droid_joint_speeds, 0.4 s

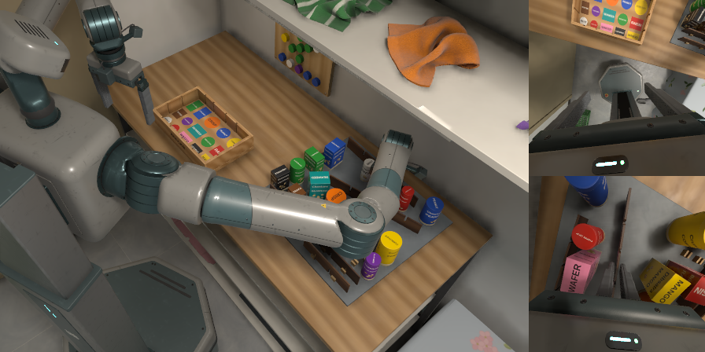R joints 64 76 -75 82 -95 79 105, 527 -652 45, 0 0 -100, -99 16 0, 14. L joints 110 11 -71 136 -60 90 -52, 284 11 339, 0 0 -100, 0 -100 0, 128. Torso joints 689. Base. Camera -333 -711 1177, 55 28 -79, 46 -89 0

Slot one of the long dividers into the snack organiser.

[0.01, 0.00, 0.00, 0.00, 0.00, 0.02, 0.00, 1.00, 0.00, 0.00, 0.00, 0.00, 0.00, 0.00, 0.00, 0.00, 0.000, 0.000, 0.000, 0.000]
